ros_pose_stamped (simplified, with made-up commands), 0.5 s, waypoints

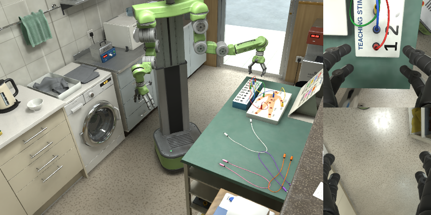R 397 -342 1007, -2 3 -100, 87 48 0, 126, tips 18 -74 147, 18 74 147, -18 74 147, -18 -74 147. L 235 616 930, 14 -16 -98, -76 -65 0, 79, tips 19 47 146, 18 -48 147, -18 -48 147, -18 48 147. Base. Camera 2030 -581 2111, -80 18 -57, 27 96 -9
right_pose: {position: {x: 0.3971, y: -0.3416, z: 1.0073}, orientation: {x: -0.508, y: -0.861, z: -0.009, w: 0.016}}
right_gripper: {position: 0.1261}
right_thumb: {thumb_x: 0.0184, thumb_y: -0.0739, thumb_z: 0.1467}
right_index: {index_x: 0.0184, index_y: 0.0737, index_z: 0.1467}
right_middle: {middle_x: -0.0184, middle_y: 0.0737, middle_z: 0.1467}
right_ring: {ring_x: -0.0184, ring_y: -0.0737, ring_z: 0.1467}
left_pose: {position: {x: 0.2355, y: 0.6156, z: 0.9304}, orientation: {x: 0.904, y: -0.414, z: 0.097, w: 0.044}}
left_gripper: {position: 0.0793}
left_thumb: {thumb_x: 0.0188, thumb_y: 0.0469, thumb_z: 0.1465}
left_index: {index_x: 0.0184, index_y: -0.0484, index_z: 0.1468}
left_middle: {middle_x: -0.0184, middle_y: -0.0481, middle_z: 0.1467}
left_ring: {ring_x: -0.0184, ring_y: 0.0480, ring_z: 0.1466}
base: {forward: 0.0000, left: 0.0000, turn_left: 0.000}

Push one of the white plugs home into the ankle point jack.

right_pose: {position: {x: 0.3971, y: -0.3417, z: 1.0072}, orientation: {x: -0.508, y: -0.861, z: -0.009, w: 0.017}}
right_thumb: {thumb_x: 0.0184, thumb_y: -0.0738, thumb_z: 0.1467}
right_index: {index_x: 0.0184, index_y: 0.0736, index_z: 0.1467}
right_middle: {middle_x: -0.0184, middle_y: 0.0736, middle_z: 0.1467}
right_ring: {ring_x: -0.0184, ring_y: -0.0736, ring_z: 0.1467}
left_pose: {position: {x: 0.2364, y: 0.6236, z: 0.9531}, orientation: {x: 0.942, y: -0.315, z: 0.081, w: 0.078}}
left_gripper: {position: 0.0794}
left_thumb: {thumb_x: 0.0187, thumb_y: 0.0471, thumb_z: 0.1463}
left_index: {index_x: 0.0184, index_y: -0.0482, index_z: 0.1469}
left_middle: {middle_x: -0.0184, middle_y: -0.0479, middle_z: 0.1473}
left_ring: {ring_x: -0.0184, ring_y: 0.0477, ring_z: 0.1471}
base: {forward: 0.0001, left: 0.0000, turn_left: 0.000}
